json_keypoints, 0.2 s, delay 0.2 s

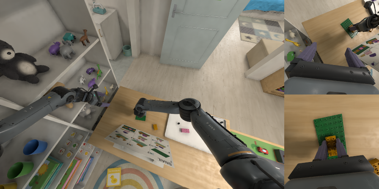R 513 -87 34, 29 -13 -95, -41 -91 0, 30. L 613 173 235, 13 -54 -83, -96 -29 4, 94. Base. Camera 224 -17 888, 48 -13 -87, -26 -97 0
{"right": {"points": [478.0, -70.8, 147.3, 523.4, -63.5, 33.6, 502.9, -109.7, 33.7]}, "left": {"points": [596.5, 237.9, 334.1, 558.2, 156.0, 236.7, 667.1, 189.3, 232.6]}, "base": [0.0, 0.0, 0.000]}

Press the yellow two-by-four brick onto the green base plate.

{"right": {"points": [477.0, -70.8, 137.3, 516.4, -77.4, 23.7, 508.1, -96.1, 23.8]}, "left": {"points": [596.4, 238.0, 334.0, 558.1, 156.1, 236.7, 667.0, 189.4, 232.6]}, "base": [0.1, 0.0, 0.000]}
